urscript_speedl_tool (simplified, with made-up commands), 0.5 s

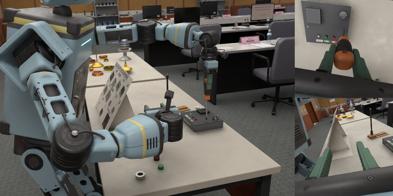R 11 387 1009, -23 5 97, 97 0 23, 50. L 257 388 1264, -1 100 0, 16 0 -99, 32. Base. Camera 608, -1 33 94, 100 4 0

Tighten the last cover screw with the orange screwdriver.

right: speedl(in_tool([0.000, 0.000, 0.000, 0.00, 0.00, 0.00]), a=5)
right: rq_move(138)
left: speedl(in_tool([-0.004, -0.004, -0.001, -0.04, -0.02, -2.06]), a=5)
left: rq_move(253)
set_base([0.000, 0.000, 0.000])
